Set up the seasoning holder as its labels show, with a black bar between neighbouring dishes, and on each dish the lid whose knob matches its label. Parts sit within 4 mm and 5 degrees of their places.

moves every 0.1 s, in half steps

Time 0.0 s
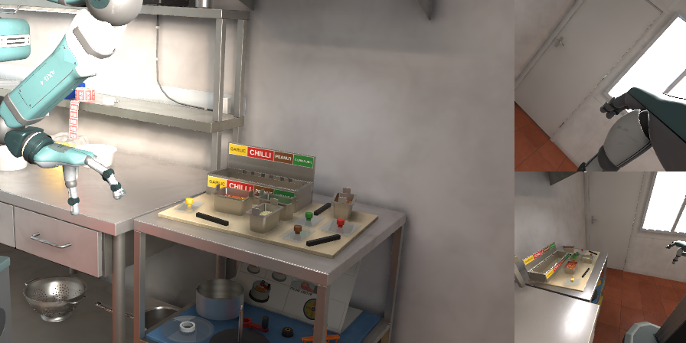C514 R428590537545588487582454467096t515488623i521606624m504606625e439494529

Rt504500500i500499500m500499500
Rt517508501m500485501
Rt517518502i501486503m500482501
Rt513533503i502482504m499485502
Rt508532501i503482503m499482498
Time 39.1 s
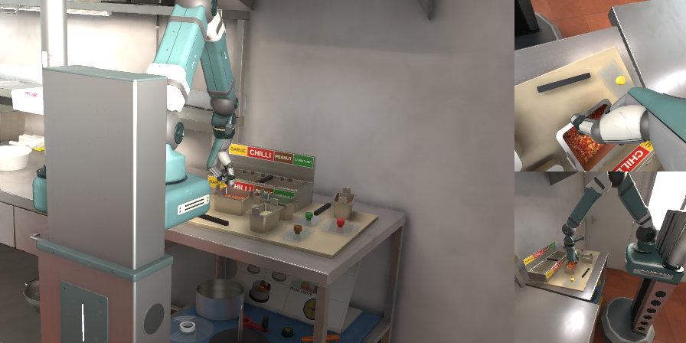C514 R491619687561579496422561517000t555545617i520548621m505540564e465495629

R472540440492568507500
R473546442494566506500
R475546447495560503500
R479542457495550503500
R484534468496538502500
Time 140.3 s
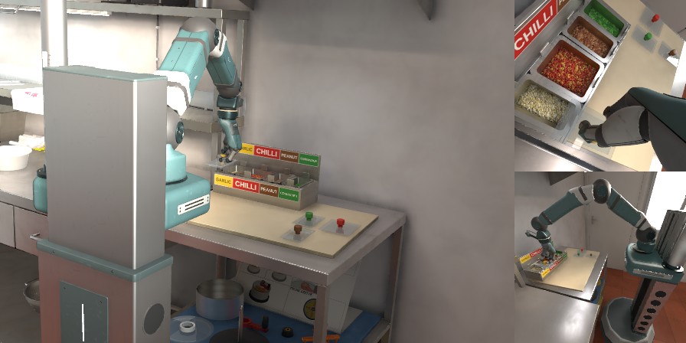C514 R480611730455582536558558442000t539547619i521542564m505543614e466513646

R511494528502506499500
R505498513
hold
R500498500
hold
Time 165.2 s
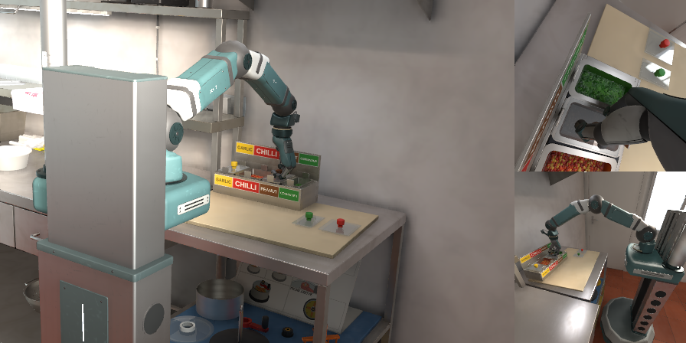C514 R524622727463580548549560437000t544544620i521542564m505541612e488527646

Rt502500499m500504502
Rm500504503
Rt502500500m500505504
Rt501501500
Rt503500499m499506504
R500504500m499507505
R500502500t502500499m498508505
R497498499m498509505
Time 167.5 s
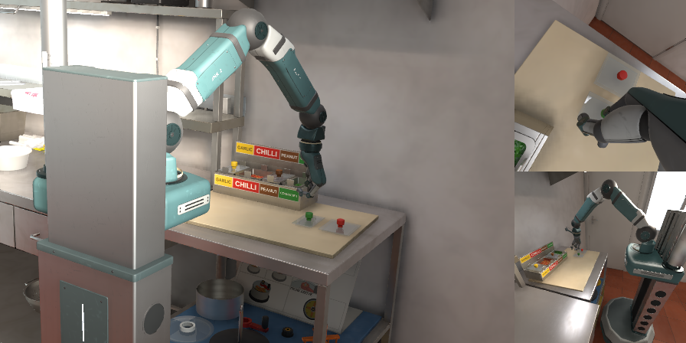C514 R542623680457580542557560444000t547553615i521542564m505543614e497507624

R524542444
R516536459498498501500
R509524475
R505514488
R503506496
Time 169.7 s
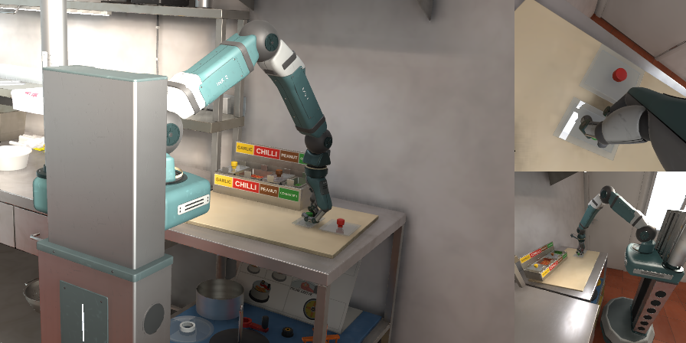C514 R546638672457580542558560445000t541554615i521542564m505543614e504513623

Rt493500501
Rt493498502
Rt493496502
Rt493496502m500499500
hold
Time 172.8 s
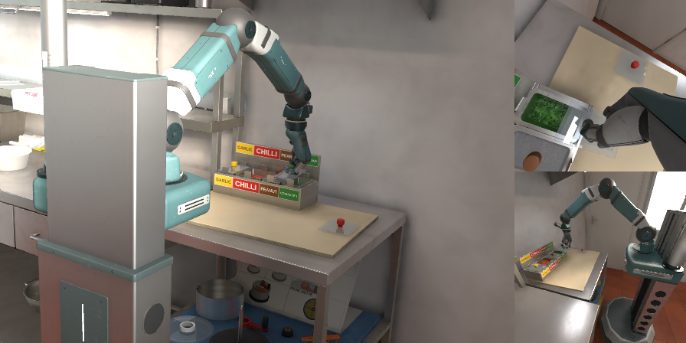C514 R533611703462579548553561441000t536551617i521542564m504543615e489507630

R496500509
hold
hold
R512498518
R524498539
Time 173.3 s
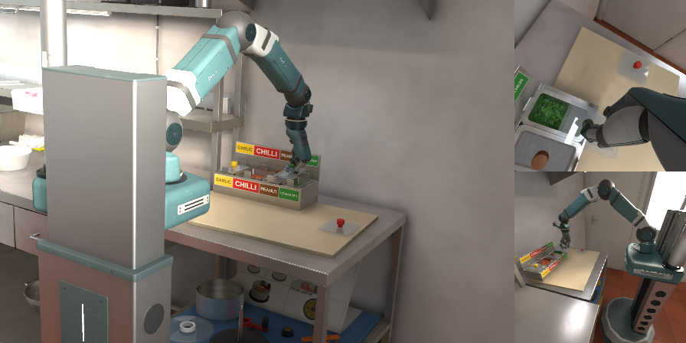C514 R534610707462579548553561441000t536551617i521542564m504543615e490509632

R527500549
R526500547
R522500540
R518504533
R512510521500500500500
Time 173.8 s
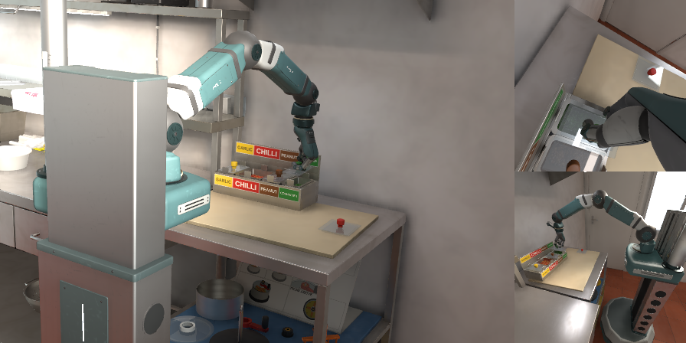C514 R540611717462579548553561441000t536551617i521542564m504543615e493520638

R506512511
R502514504
R500518500
R500518500
R499516498
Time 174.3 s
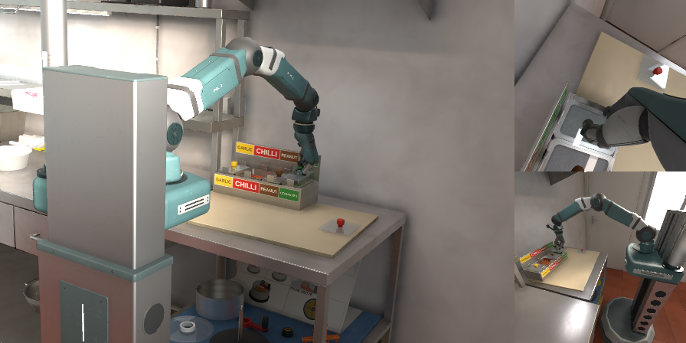C514 R540615718462579547553561441000t536551617i521542564m504543615e494524640

R501516497
R502516499
R500514500
R500510500
R499508498
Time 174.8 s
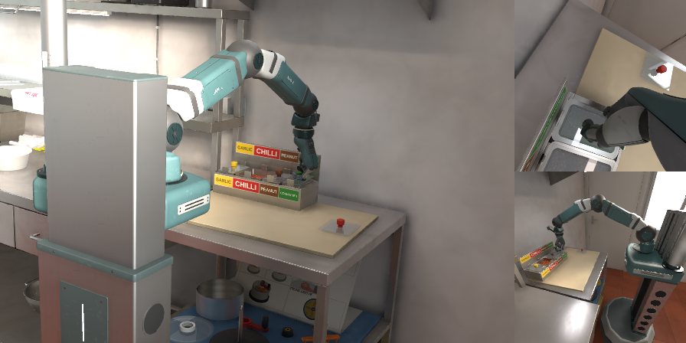C514 R540619718462579547553561441000t536551617i521542564m504543615e495526641

R501508497
R501506497
R501506497
hold
hold
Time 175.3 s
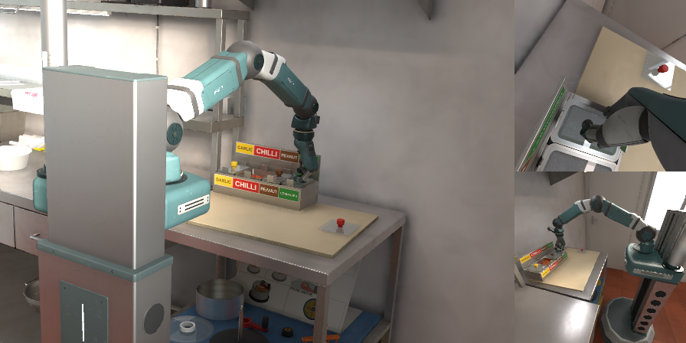C514 R540621718462579547553561441000t536550617i521542564m505542614e495526641

R502500499
hold
Rt504491503m500501500
hold
Rt503495502m500502500
Rt502497500m500502500
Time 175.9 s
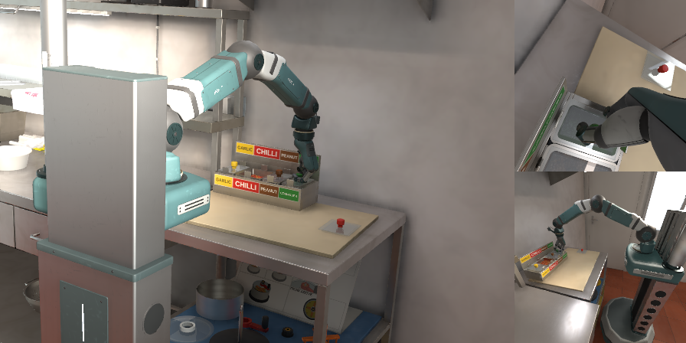C514 R540621717462579547553561441000t540544620i521542564m505543614e495526641

R500500500t503501499m500502500
Rt503502499
Rt503503499m500500501
Rm500498500
Rt502501499m500497500
hold
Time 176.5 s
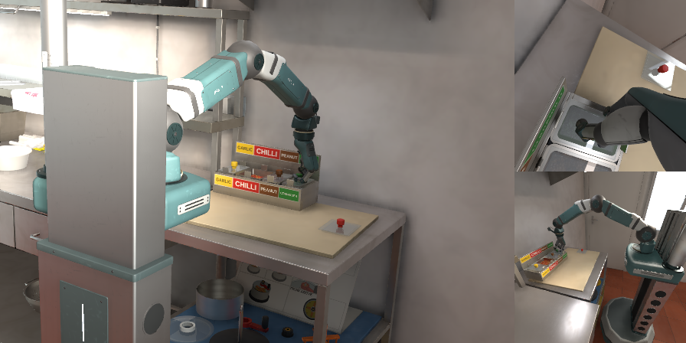C514 R540621717462579548553561441000t544546618i521542564m505543614e495526641

Rt502500500m500499500
Rt501501500m500501500
hold
Rt502505498
hold
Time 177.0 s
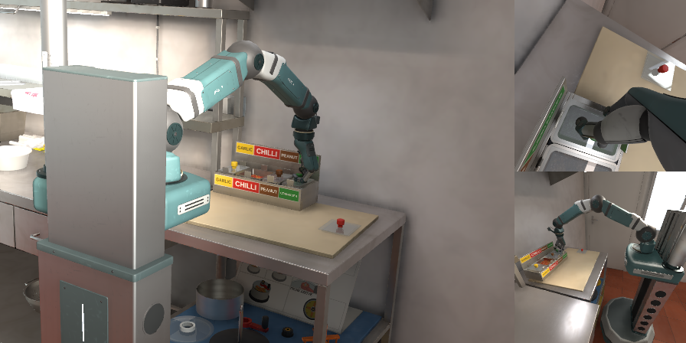C514 R540621717462579548553561441000t546549617i521542564m505543614e495526641

R499498498
R499492498
R499486498t500501499
R498480496
R499478494t500501499
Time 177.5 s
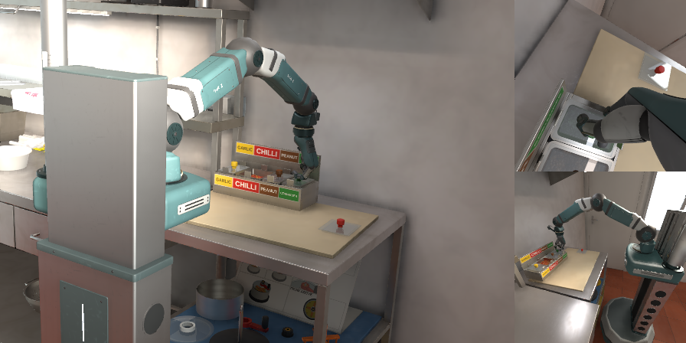C514 R540618717462579548553561441000t547551615i521542564m505543614e495524640

R505480484500498500500t500501499
R512484473t500502499
R524496452498496501500t500502499
R532506434498494501500
R540518419498494501500
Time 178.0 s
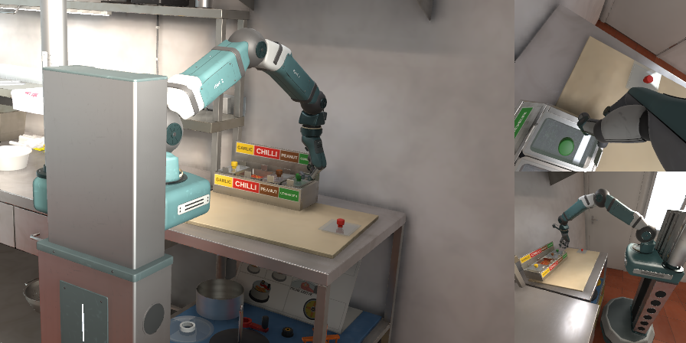C514 R546616705460580546555560442000t547554614i521542564m505543614e497518635

R544522410500494500500
R544526405498494501500
R544524405498494501500
R544526405498496501500
R545526407498496501500
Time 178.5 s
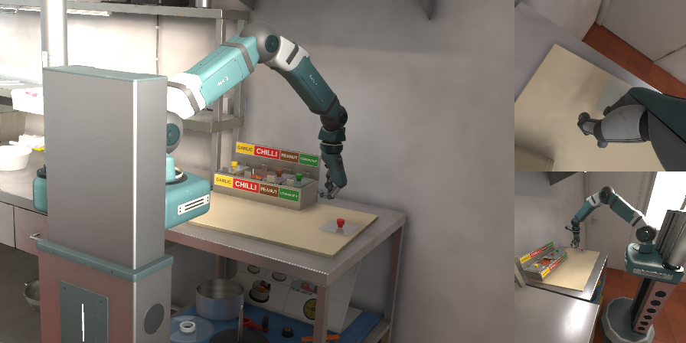C514 R558623679458580543557560444000t547554614i521542564m505543614e504514624

R542526411
R539526417498498501500
R532522434500498500500
R523520451500498500500
R514516472500498500500
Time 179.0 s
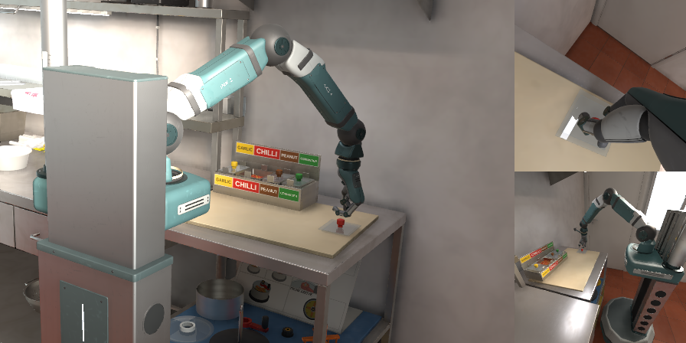C514 R566629662457580542558560445000t547554614i521542564m505543614e511515616

R507510487
hold
R499502498
hold
R500500500
Rt501496501
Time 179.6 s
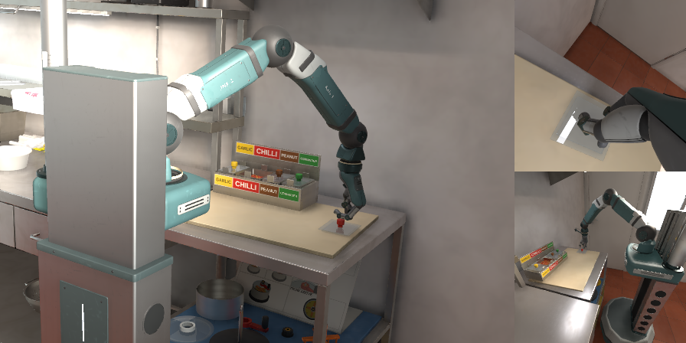C514 R567630661456580541558560445000t547554614i521542564m505543614e512515615

R500508500
R500518500
R501526502
R501528502
R500524500
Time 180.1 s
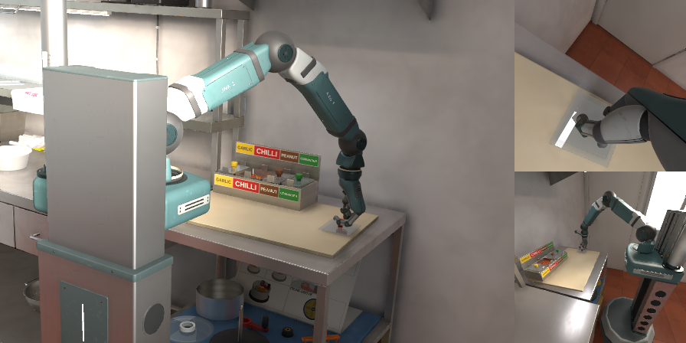C514 R567635661456580541558560445000t548550615i521542564m505543614e513518616

R499518498
R500510500
hold
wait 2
Rt493504500
hold
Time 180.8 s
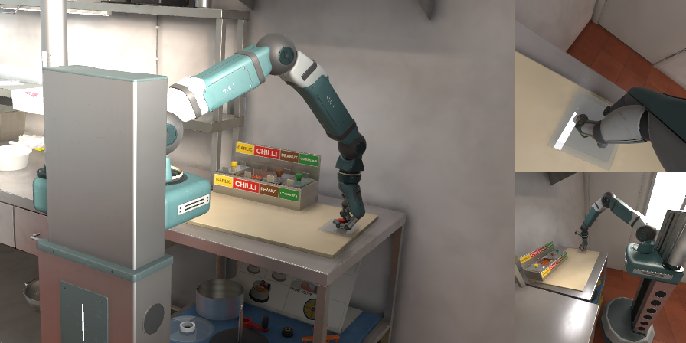C514 R567638661456580541558560445000t548550615i521542564m505543614e514520617

Rt493504500
Rt494502500
Rt494501501
Rt493500501
Rt493499501
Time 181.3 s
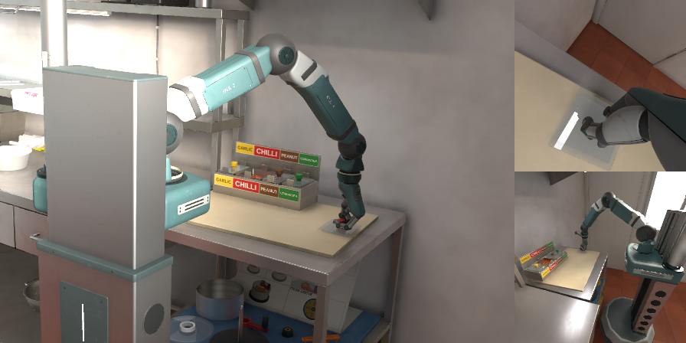C514 R567638661456580541558560445000t538554616i521542564m505543614e514520617

Rt493498502m500499500
hold
hold
R500494500t494499501m500499499
R500486500
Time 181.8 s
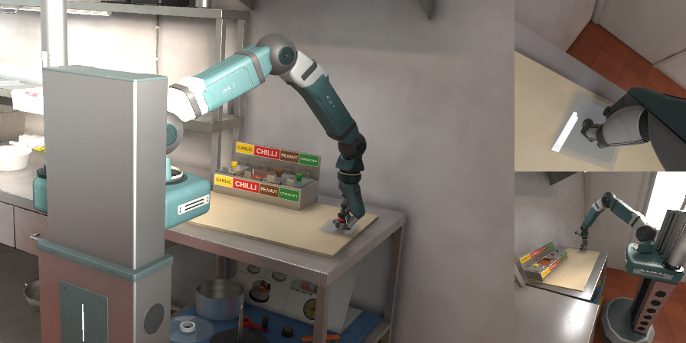C514 R567637661456580541558560445000t536552617i521542564m505543614e514520617

R500476500
R500470500
R500474500
R500484500
R500490500
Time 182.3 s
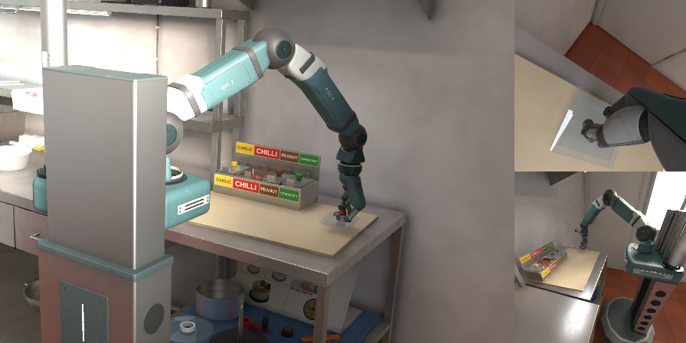C514 R567631661456580541558560445000t536552617i521542564m504543615e512516616

R500496500
hold
hold
R496496505
R489490509
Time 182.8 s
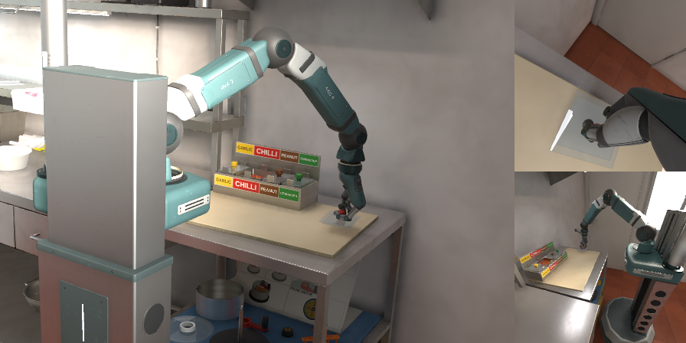C514 R567631661456580541558560445000t536552617i521542564m504543615e512516616

R478478519
R466468530500502500500
R452458545
R440452556500502500500
R434450562500502500500
